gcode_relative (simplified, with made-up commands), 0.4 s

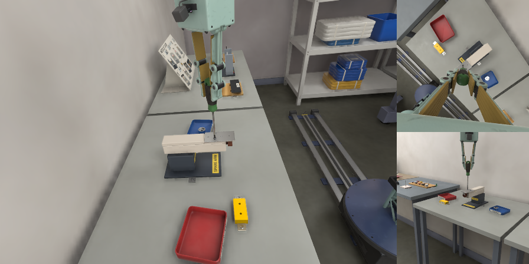R 908 142 306, 0 0 -100, 67 -74 0, 30. Camera 882 706 570, 11 -80 -58, -99 -6 -11

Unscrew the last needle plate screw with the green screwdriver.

G91 G1 X1.0 Y-1.6 Z0.1 A0.5 B0.1 C34.6 S21.7
